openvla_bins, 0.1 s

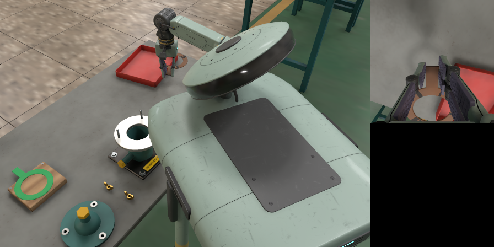R -73 -224 1454, 1 71 70, -98 -11 14, 23. Base. Camera 1004, 0 -70 -71

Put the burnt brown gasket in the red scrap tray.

115 123 144 128 127 128 1 128 128 128
